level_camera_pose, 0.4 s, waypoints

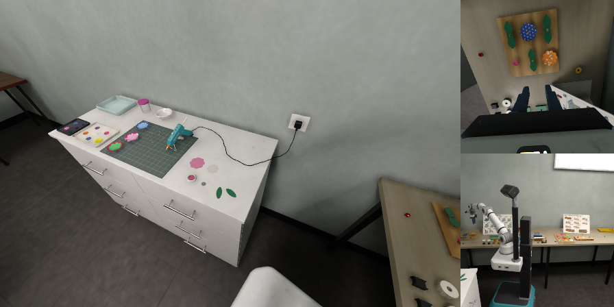R 872 474 136, -1 100 0, 89 0 -46, 32. Base. Head 38 45. Camera 675, 0 71 70, 100 0 0
R718618284499600500589500454032 B500500500 E500500

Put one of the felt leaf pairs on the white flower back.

B523498523
